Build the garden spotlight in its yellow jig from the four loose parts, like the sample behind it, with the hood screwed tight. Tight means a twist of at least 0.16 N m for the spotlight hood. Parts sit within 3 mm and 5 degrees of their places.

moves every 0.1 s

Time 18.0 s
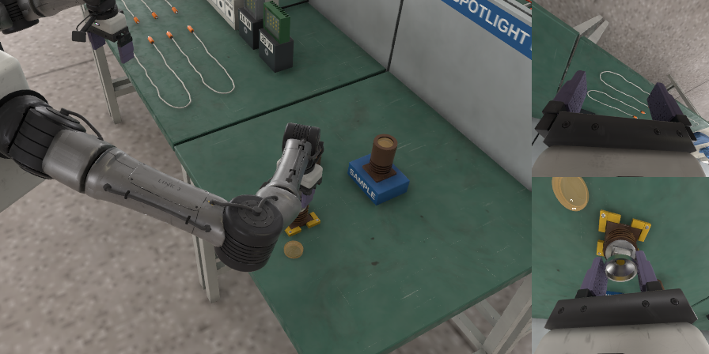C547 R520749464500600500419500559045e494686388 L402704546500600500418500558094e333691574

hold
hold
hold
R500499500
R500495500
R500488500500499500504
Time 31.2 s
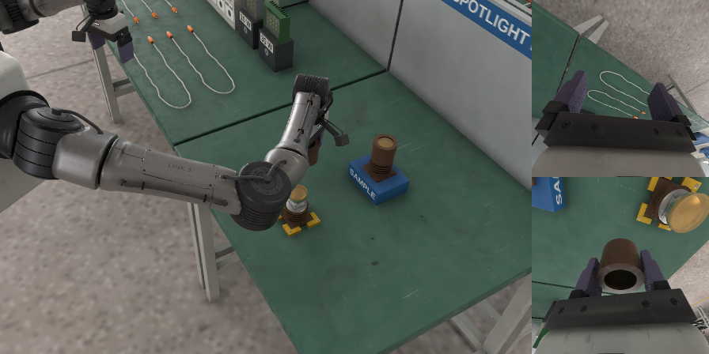C547 R526735489501600501443501418057e499688410 L402704546500600500418500558094e333691574

R489478455500486501500
R489485457500485501500
R490492460500485501500
R493505470500486501500
R496513481500488500500
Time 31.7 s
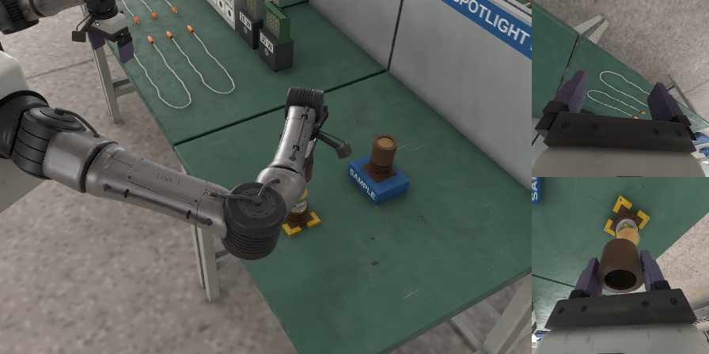C547 R521728466500600500468500405057e496679388 L402704546500600500418500558094e333691574

R497515491500492500500
R499512497500496500500
hold
R501502500
hold
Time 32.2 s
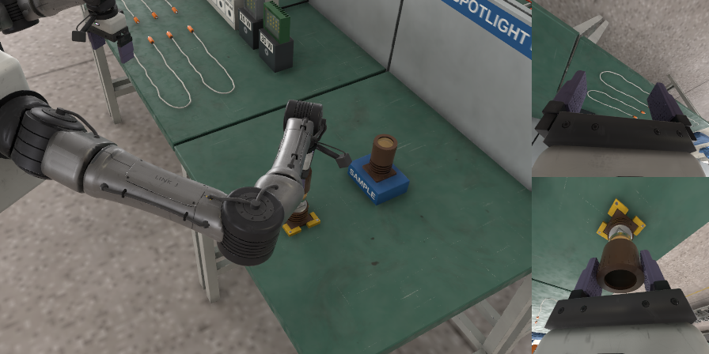C547 R520733464500600500476500403057e495679386 L402704546500600500418500558094e333691574

R500500500
R500501500
R500505500
R500510500
R500516500
R500521500
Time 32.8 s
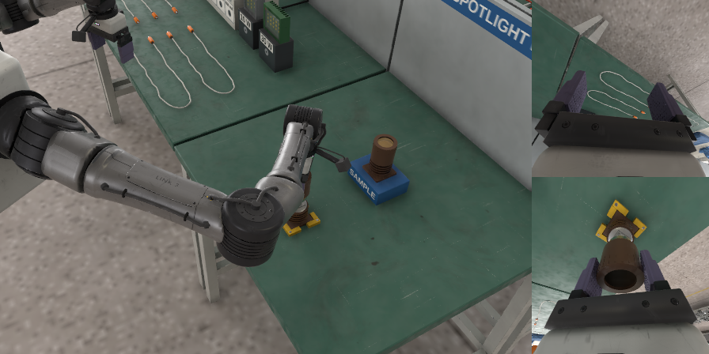C547 R520738463500600500476500403057e495680387 L402704546500600500418500558094e333691574

R500523500
R500523500
R500518500
R500512500
R500507500
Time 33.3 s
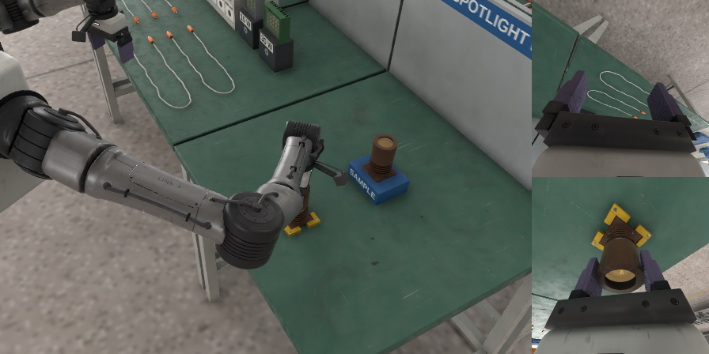C547 R520748464500600500476500403057e495684388 L402704546500600500418500558094e333691574

R501505500
R500503500
hold
hold
R501502500500515500500
R501502500500531500500e501498501
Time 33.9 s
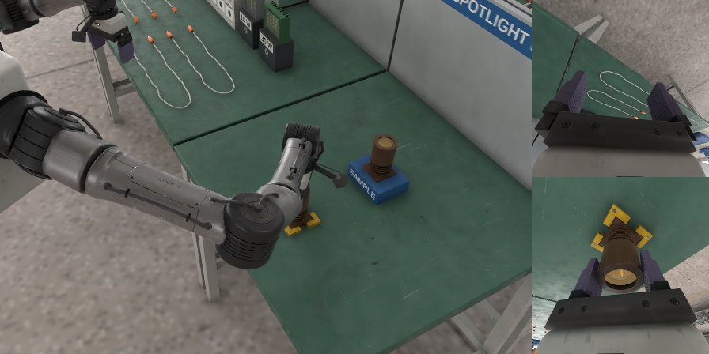C547 R520749464500600500469500405057e495684388 L402704546500600500418500558094e333691574

R500502500500544500500
R500502500500551500500
R500502500500555500500
R500502500500555500500
R500502500500555500500
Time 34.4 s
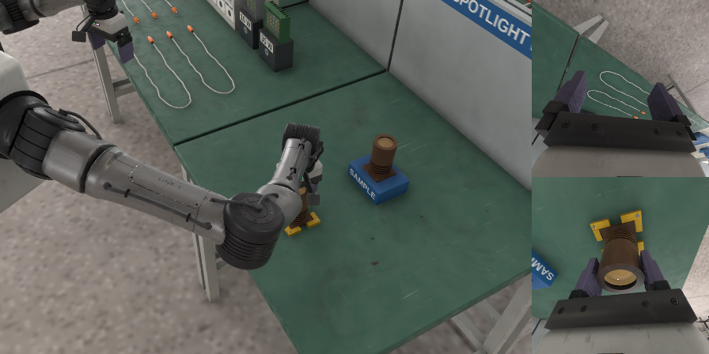C547 R520749463500600500406500465057e495684388 L402704546500600500418500558094e333691574

R500502500500555500500
R500502500500555500500
R500502500500555500500
R500502500500556500500
R500502501500555500500
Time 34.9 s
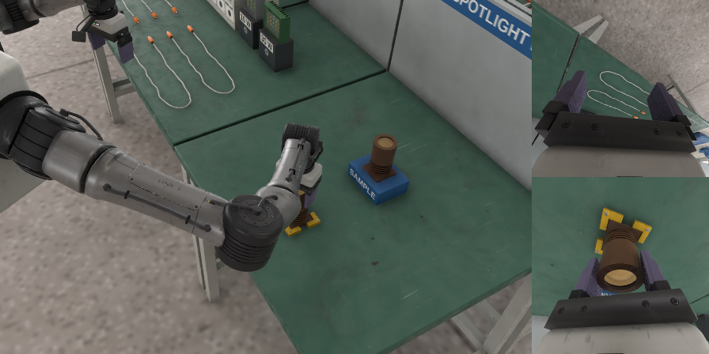C547 R520749463500600500420500559057e494685388 L402704546500600500418500558094e333691574

R500502501500555500500e500500501
R500502501500555500500
R500502501500556500500
R500502501500555500500
R501502501500555500500
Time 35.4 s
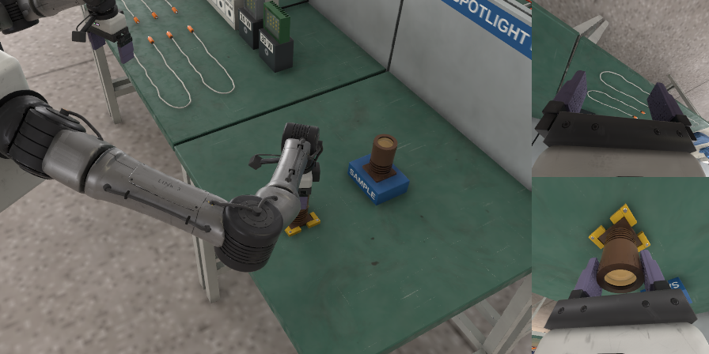C547 R520749464500600500506500600057e494686388 L402704546500600500418500558094e333691574

R501502501500555500500
R501502501500555500500
R501502500500554499500
R501502500500549499500
R501502500500540499515e500499499
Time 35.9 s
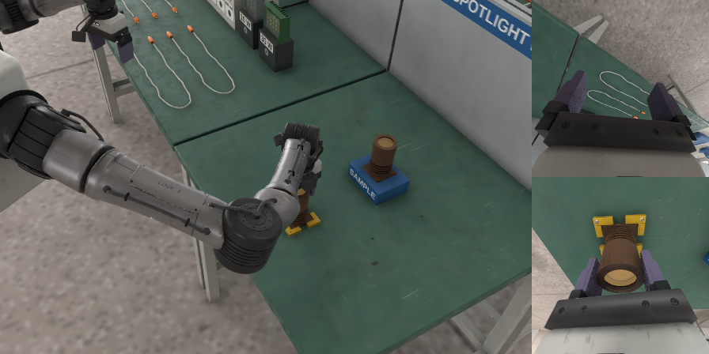C547 R520749464500600499580500560057e494688388 L402704546500600500418500558094e333691574

R501502500500524500509
hold
R501502500500502500500
hold
hold
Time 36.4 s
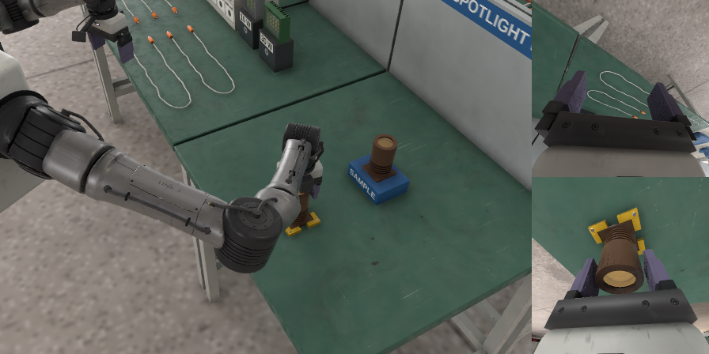C547 R520750464500600499594500534066e494687388 L402704546500600500418500558094e333691574

R500500500500498500500
R500500500500484500500
R500500500500469500500
R500499500500456500500
R500499500500448500500
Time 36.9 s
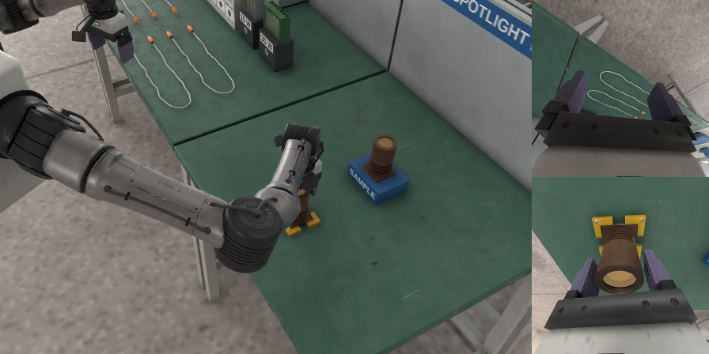C547 R520750464500600499574500568066e494687388 L402703546500600500418500558094e333691574

R500500500500444500500
R500500500500444500500
R500500500500444500500
R500500500500444500500
R500500500500444500500
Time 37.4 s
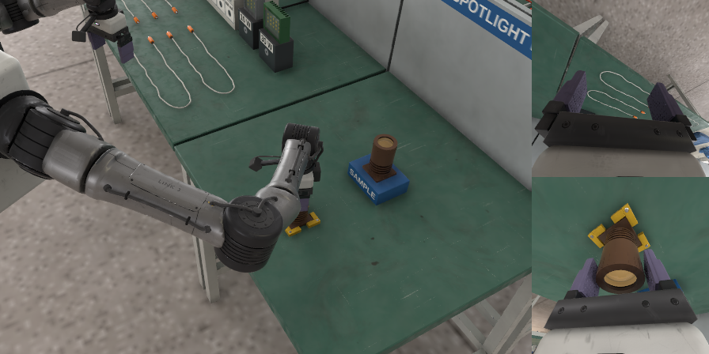C547 R520750464501600500481500598066e494686388 L402704546500600500418500558094e333691574

R500500500500444500500
R500500500500444500500e501496500
R500500500500444500500
R500500500500444500500
R500501500500445500500
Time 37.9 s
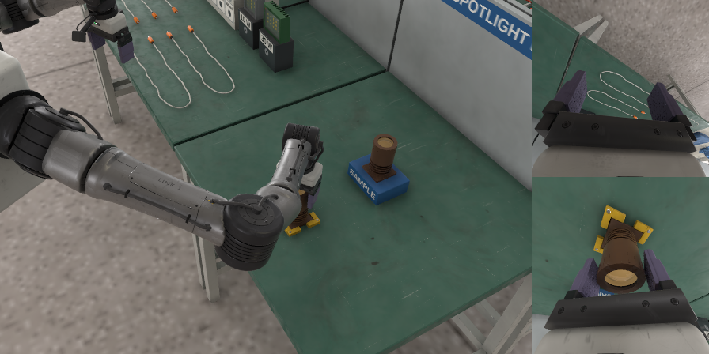C547 R520749464501600500406500535066e494685388 L402704546500600500418500558094e333691574

R500500500500445500500
R500500500500444500500
R500500500500444500500
R500500500500444500500
R500500500500444500500
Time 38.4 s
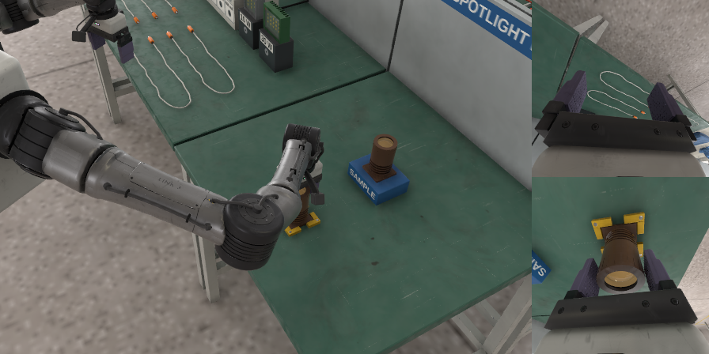C547 R520750464500600501421500439066e495685388 L402704546500600500418500558094e333691574

R500500500500444500500e502495502
R500500500500444500500
R500499500500444499500
R500500499500444500500
R500500499500445500500
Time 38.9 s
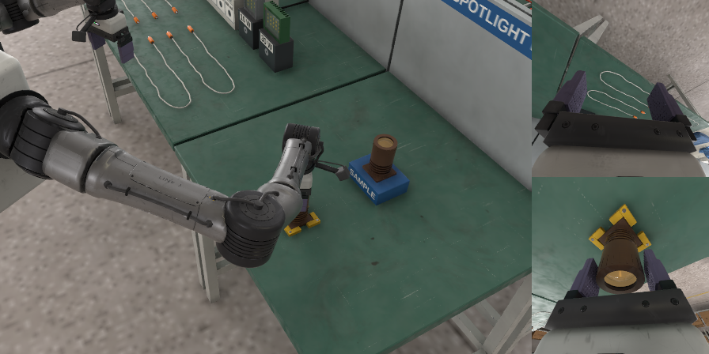C547 R520750464500600500510500401066e495683389 L402704546500600500418500558094e333691574

R500500500500451500500
R500500500500459500500
R500500500500476500500
R500500500500491500500
hold
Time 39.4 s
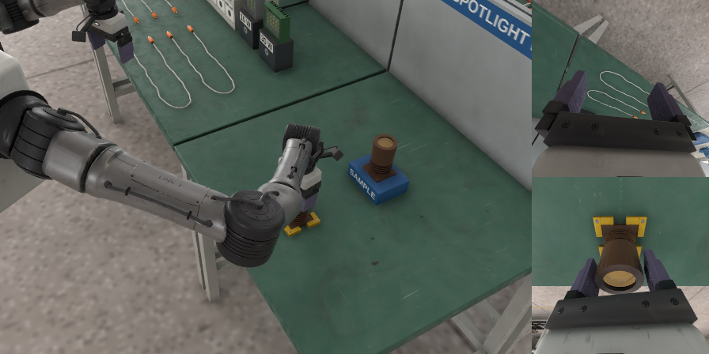C547 R520750463500600500564500423066e495683389 L402704546500600500418500558094e333691574

R500500500500500500481
hold
hold
hold
hold
hold
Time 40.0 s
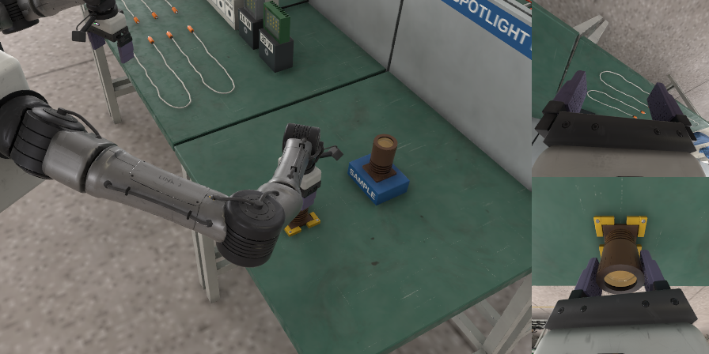C547 R520750464500600500564500423057e495683389 L402704546500600500418500558094e333691574

hold
hold
R501500500500516500500
R501500500500533500500
R501500500500546500500
R501500500500553500500
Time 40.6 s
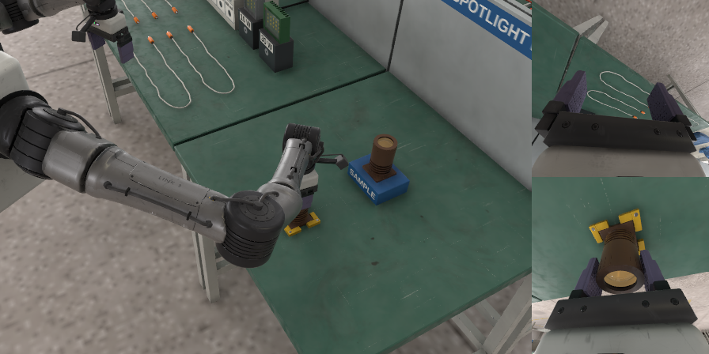C547 R520750464499600500537500407057e495684389 L402704546500600500418500558094e333691574

R500500500500555500500
R500500500500556500500
R501500500500556500500
R501500500500556500500e500498499
R501500500500556500500
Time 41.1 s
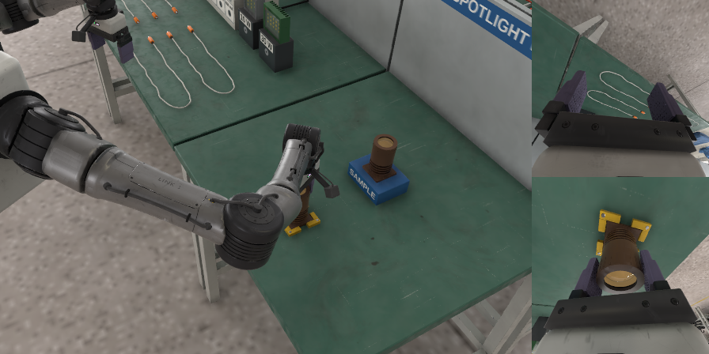C547 R520750464499600500434500425057e495684388 L402704546500600500418500558094e333691574

R501500500500556500500
R501500500500556499500
R501500500500557500500
R501500499500556500500
R501500499500556500500
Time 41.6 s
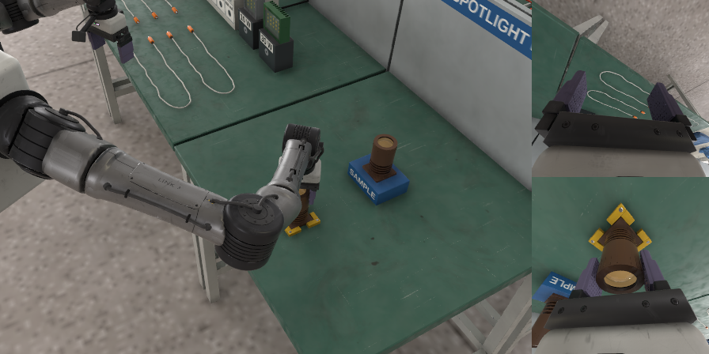C547 R520750464500600501402500518057e494685388 L402704546500600500418500558094e333691574

R501500500500556500500
R501500500500556500500
R501500500500557500500e500500500
R501500499500557500500
R501500499500556500500
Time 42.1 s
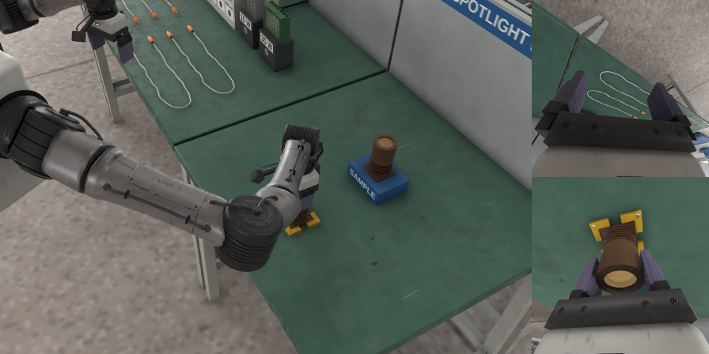C547 R520750464500600500464500593057e494686388 L402704546500600500418500558094e333691574

R501500500500556500500
R501500500499556500500
R501500500500556500500
R501500499500556500500
R500500499500555500500e500500500
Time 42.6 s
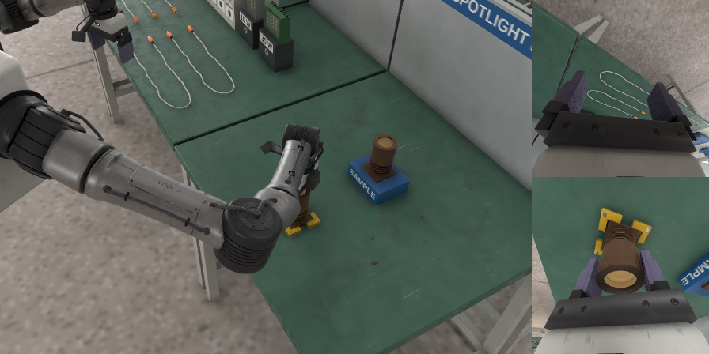C547 R520750464500600500561500579057e494687388 L402704546500600500418500558094e333691574

R500500499500549500500
R500500500500541500514
R500500500500524500509
R500500500500509500500
hold
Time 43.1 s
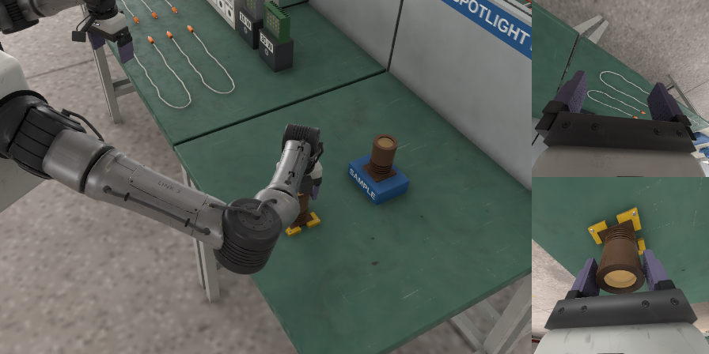C547 R520750464500600500595500532066e494687388 L402704546500600500418500558094e333691574

R500500500500497500500
R500500500500484500500
R500500500500468500500
R500500500500455500500
R500500500500448500500
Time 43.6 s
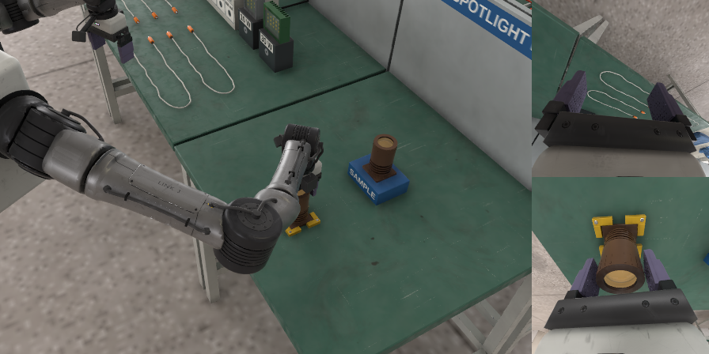C547 R520750464500600500574500567066e494687388 L402704546500600500418500558094e333691574

R500500500500445500500
R500500500500444500500e502495501
R500500500500444500500
R501499500500444500500
R500500500500444500500
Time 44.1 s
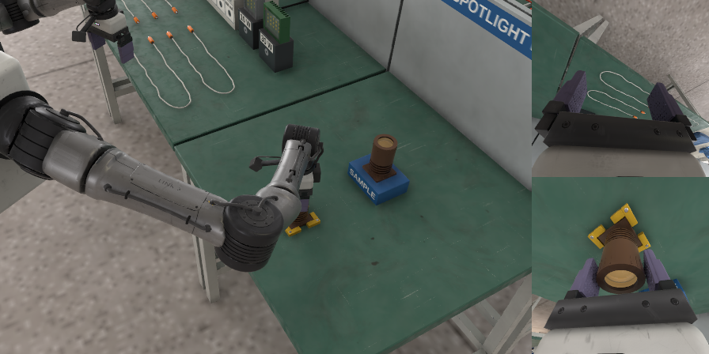C547 R520750464500600500482500598066e494686388 L402704546500600500418500558094e333691574

R500500500500445500500
R500500500500445500500
R500500500500444500500
R500500500500444500500
R500500500500444500500
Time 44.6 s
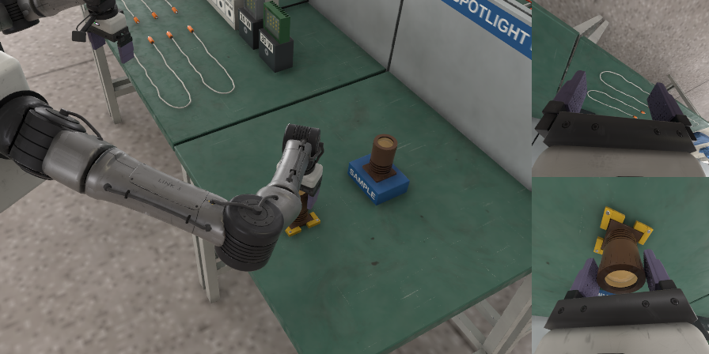C547 R520750464500600501407500537066e494685388 L402704546500600500418500558094e333691574

R500500500500444500500
R500500500500444500500
R500500500500444499500e501496501
R500500500500444499500
R500500500500445500500
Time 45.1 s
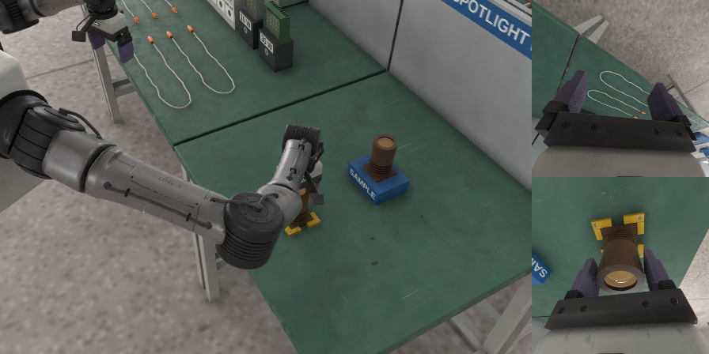C547 R520750464500600500420500440066e495684388 L402703546500600500418500558094e333691574

R500501500500444500500
R500500500500444500500
R500500500500444500500
R500500500500444500500
R500500500500446500500
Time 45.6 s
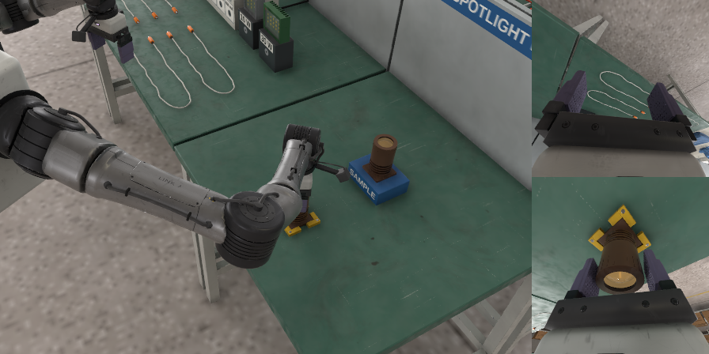C547 R520750464500600500509500400066e495684389 L402704546500600500418500558094e333691574

R500499500500451500500
R500500500500460500500
R500500500500476500500
R500500500500491500500
hold
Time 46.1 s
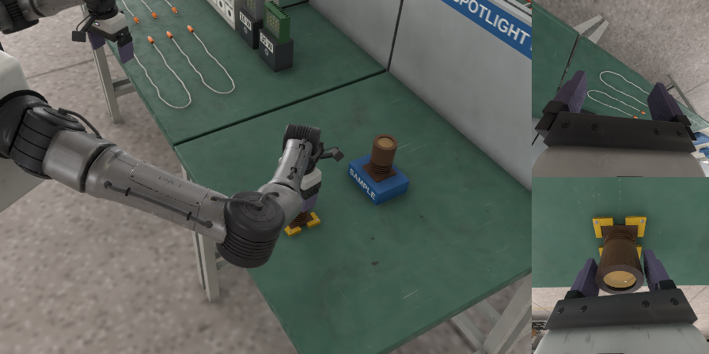C547 R520750464500600500562500422066e495684389 L402704546500600500418500558094e333691574

R500500500500500500482
hold
hold
hold
hold
hold
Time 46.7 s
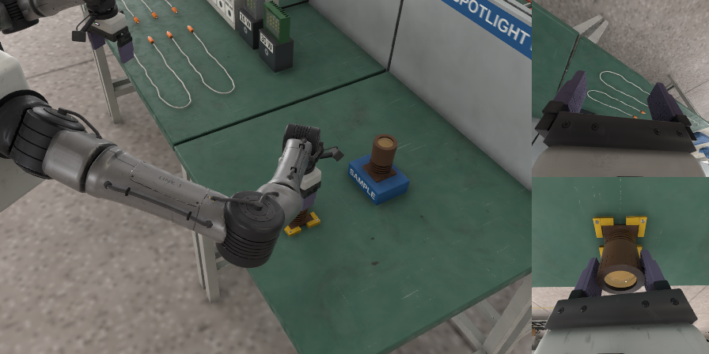C547 R520750464500600500562500422057e495684389 L402704546500600500418500558094e333691574

hold
hold
R500500499500516500500
R500500499500533500500e501497500
R500500499500546500500
R500500500500552500500
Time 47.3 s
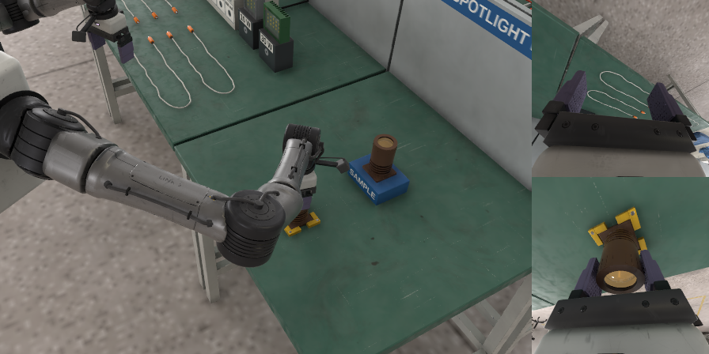C547 R520750464500600500526500404057e495683389 L402704546500600500418500558094e333691574

R500500500500555500500
R500500500500556500500
R500500500500556500500
R500500500500556500500
R500500500500556500500
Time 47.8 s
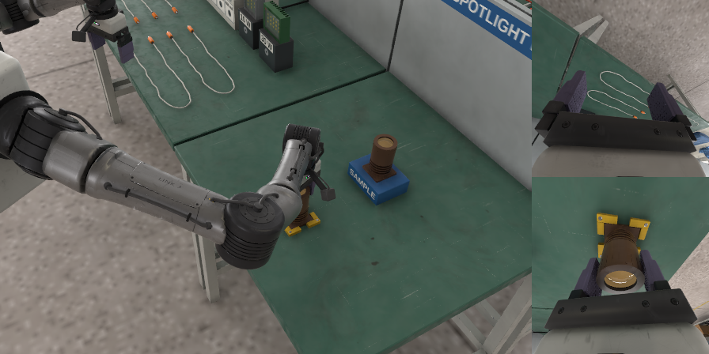C547 R520750464500600500425500434057e495684388 L402704546500600500418500558094e333691574

R500500500500556500500
R500500500500556500500
R500500500500556500500
R501500500500556500500e500499500
R501500500500556500500
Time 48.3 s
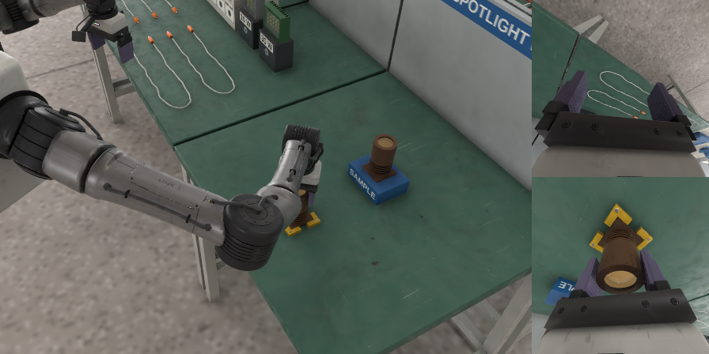C547 R520750464500600500404500529057e494685388 L402703546500600500418500558094e333691574

R501500500500556500500
R501500500500556500500
R501500500500556500500
R501500500500556500500
R501500500500556500500
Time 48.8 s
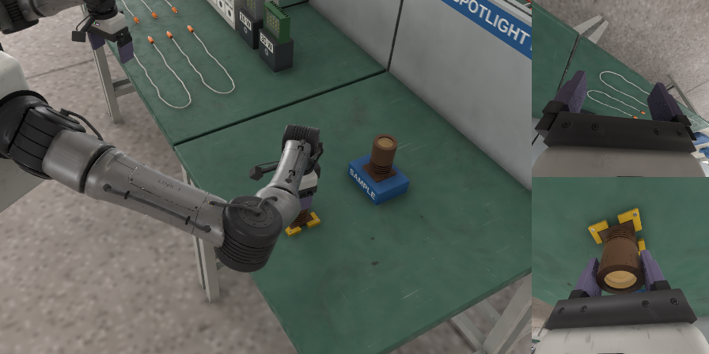C547 R520750464500600500475500597057e494686388 L402704546500600500418500558094e333691574

R501500500500556500500
R501500500500556500500e500499500
R501500499500556500500
R501500499500557500500
R501500499500555500500
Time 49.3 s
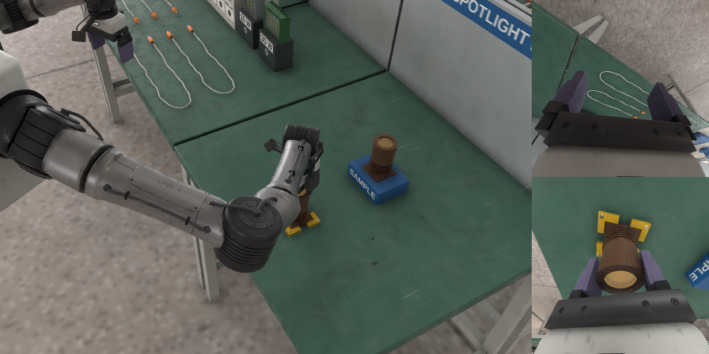C547 R520750464500600500562500579057e494687388 L402704546500600500418500558094e333691574

R500500500500549500500
R500500500500541500514
R500500500500524500509
R501500499500509500500
hold
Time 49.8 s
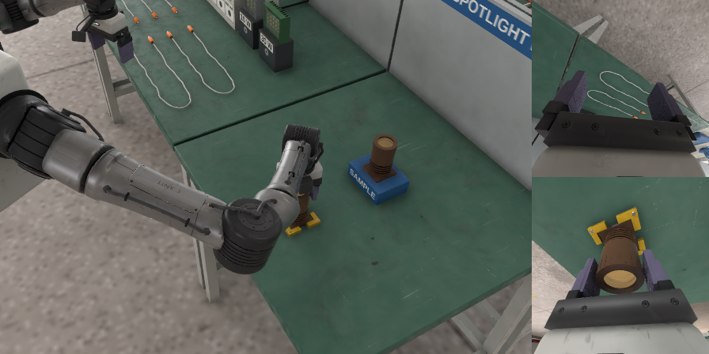C547 R521750463500600500595500531068e494688388 L402704546500600500418500558094e333691574

R500500500
hold
R499500500500497500500
R500500500500484500500
R500500500500469500500
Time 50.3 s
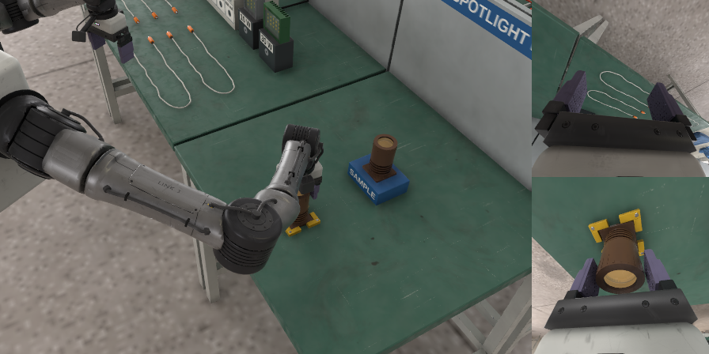C547 R520750463500600500589500546066e494687388 L402704546500600500418500558094e333691574

R500500500500456500500
R500500500500448500500
R500500500500445500500
R500500500500444500500e502495501
R500500500500444500500
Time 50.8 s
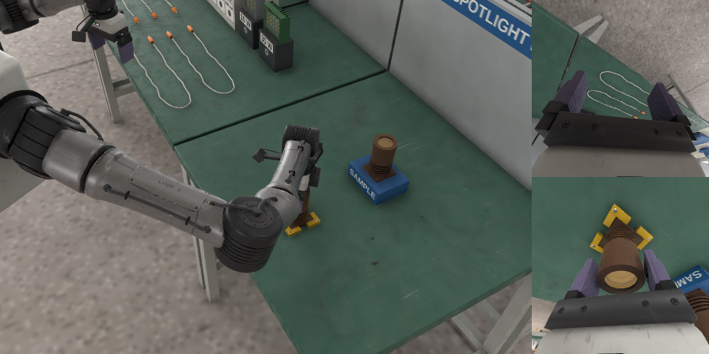C547 R520750463500600500514500599066e494686388 L402704546500600500418500558094e333691574

R501500500500444500500
R500500500500444500500
R500500501500444500500
R500500500500445500500
R500500500500445500500
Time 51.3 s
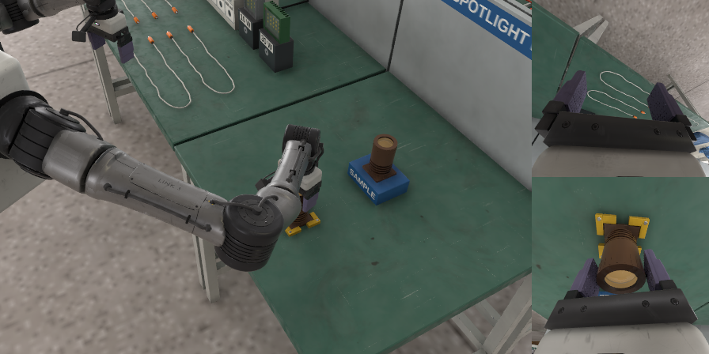C547 R520750464500600500430500572066e494685388 L402704546500600500418500558094e333691574

R500500500500444500500
R500500500500444500500
R500500500500444500500
R500500500500444500500
R500500500500444500500
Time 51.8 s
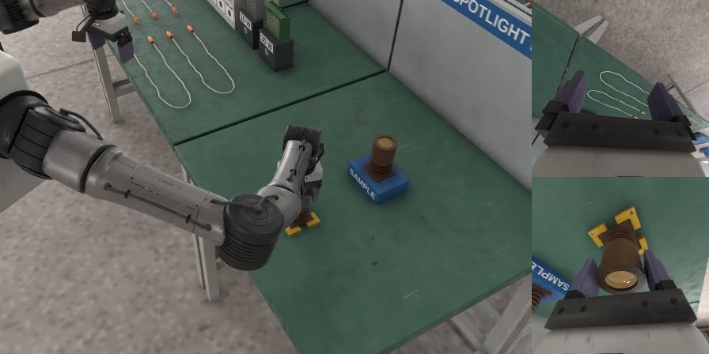C547 R520750464499600500405500468066e494685388 L402704546500600500418500558094e333691574

R500500500500445499500e501495500
R500500500500445499500
R500499500500444500500
R500500500500444500500
R500500500500444500500
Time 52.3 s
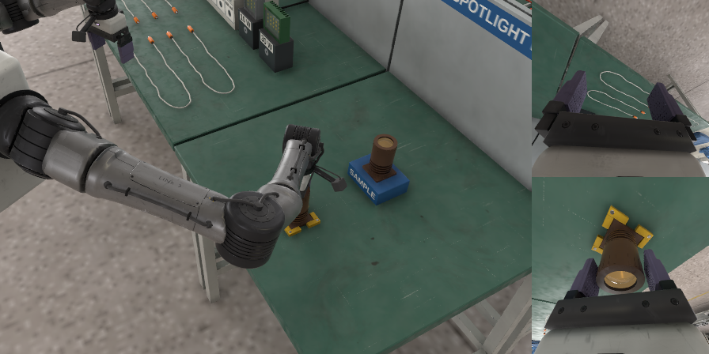C547 R520750464500600500477500403066e495684389 L402704546500600500418500558094e333691574

R500500500500444500500
R500500500500446500500
R500500500500451500500
R500500500500460500500
R500500500500476500500
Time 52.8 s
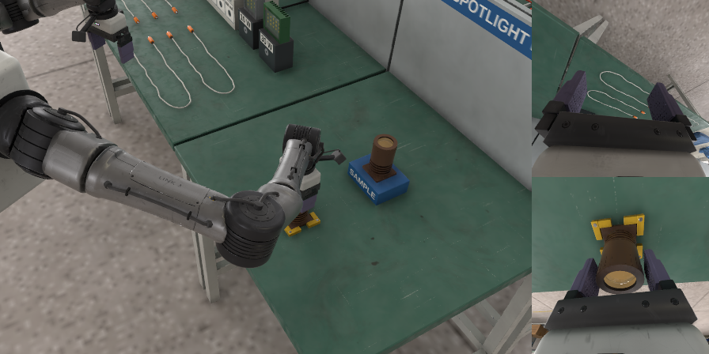C547 R520750464500600500558500419066e495684389 L402704546500600500418500558094e333691574

hold
hold
R500500500500500500481
hold
hold
hold
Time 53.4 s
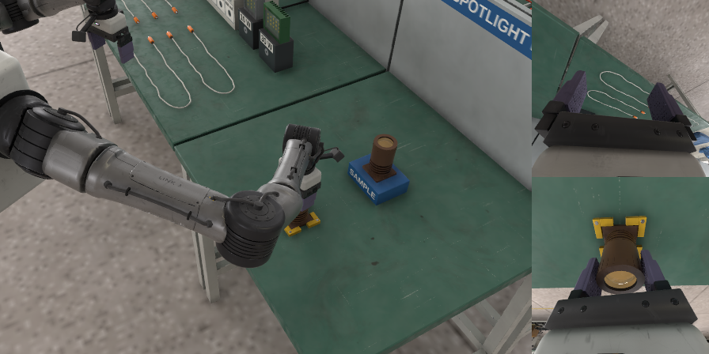C547 R520750464500600500561500421058e495684389 L402704546500600500418500558094e333691574

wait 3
R500500499
hold
hold
R500500499500516500500
R500500499500532500500
R500500500500544500500
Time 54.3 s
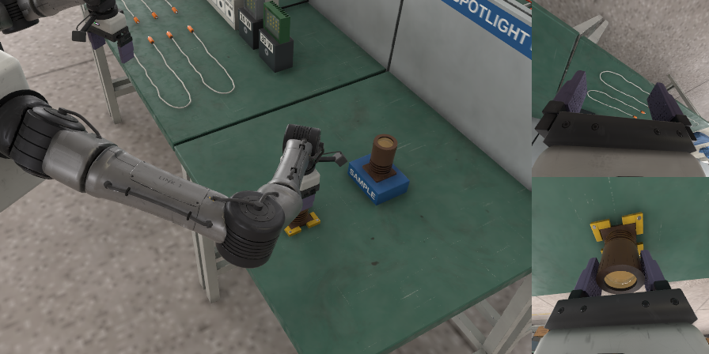C547 R520750464500600500542500409058e495684389 L402703546500600500418500558094e333691574

R500500500500550500500e501498501
R500500500500553500500
R500500500500554500500
R500500500500554500500
R500500500500554500500
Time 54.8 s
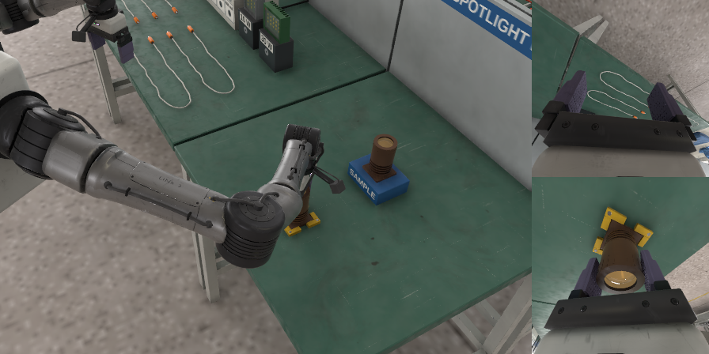C547 R520750464500600500459500409058e495684389 L402704546500600500418500558094e333691574

R500500500500554500500
R500500500500554500500
R500500500500554500500
R500500500500554500500
R500500500500554500500
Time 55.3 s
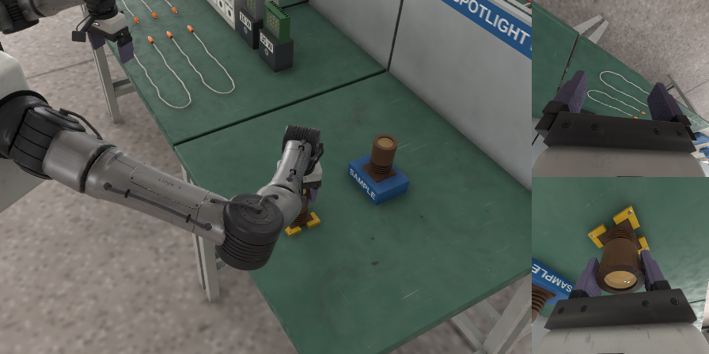C547 R520750463500600500400500493058e494685388 L402704546500600500418500558094e333691574

R500500500500554500500
R501500500500554500500
R501500500500554500500e501499502
R501500500500554500500
R501500500500554500500
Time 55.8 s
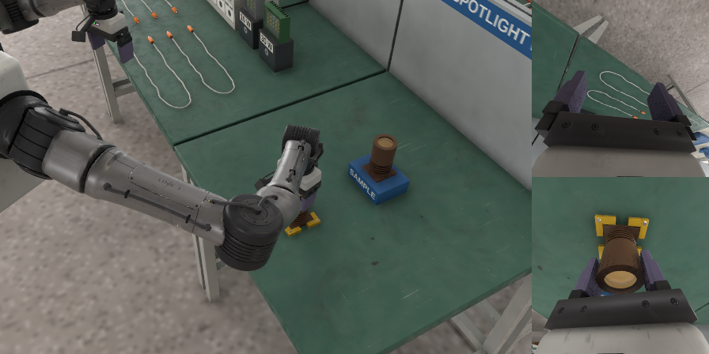C547 R520750464500600500431500573058e494685388 L402704546500600500418500558094e333691574

R501500500500554500500
R501500500500554500500
R501500500500554500500
R501500500500552500500
R501500500500541500500
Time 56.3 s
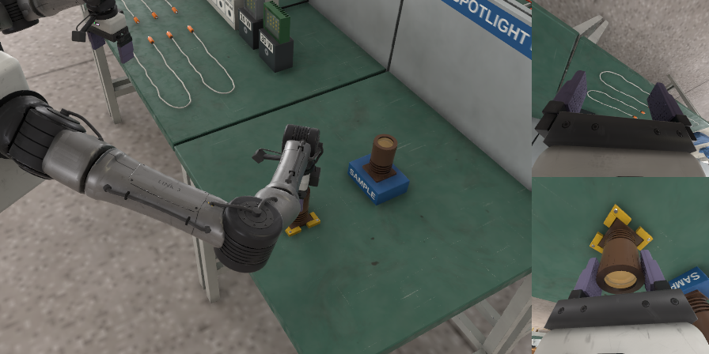C547 R520750464500600500530500595058e494687388 L402704546500600500418500558094e333691574

R501500499500530500500
R501500499500524500500
R501500499500523500500
R501500499500524500500
R501500499500524500500
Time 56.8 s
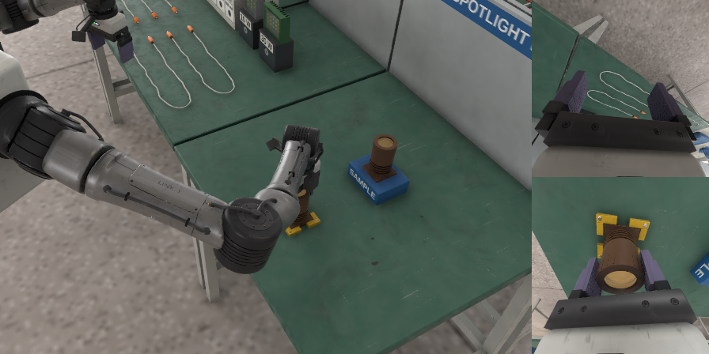C547 R520750464500600500571500571058e494687388 L402704546500600500418500558094e333691574

R501500499500524500500
R501500500500524500500e501498501
R500500501500524500500
R500500501500522500500
R500500500500515500500
